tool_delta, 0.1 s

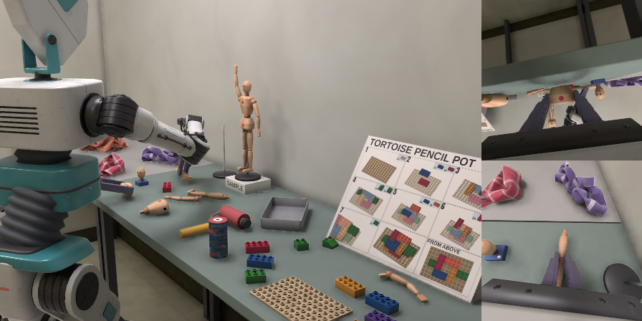R -237 545 1997, -24 82 51, 90 0 43, 15. L -408 538 1762, 83 30 46, -49 0 87, 59. Base. Camera 576, 0 24 97, 100 1 0

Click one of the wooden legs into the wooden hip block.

R498489462500491509485 L480486506509497508490 B500500500
